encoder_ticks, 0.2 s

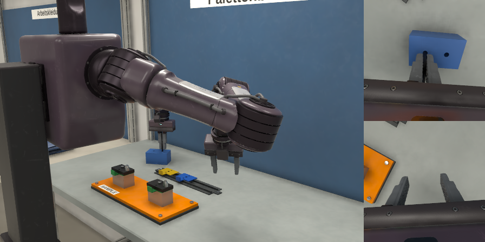R joints 55 60 -64 123 -71 -24 -77, 443 -154 169, 31 25 -92, 63 -78 0, 55. L joints 79 26 -116 20 -69 26 127, 609 429 75, -1 -1 -100, -60 80 0, 5. Torso joints 848. Base. Camera -362 -1002 605, 59 78 -23, 79 -61 -3
2669,2727,1325,3448,1236,1774,1170,55,2952,2346,723,2273,1257,2342,3493,5,848,0,0,2048

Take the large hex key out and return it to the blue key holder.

2668,2727,1324,3449,1236,1774,1171,55,2969,2372,757,2313,1238,2305,3489,0,849,0,0,2048
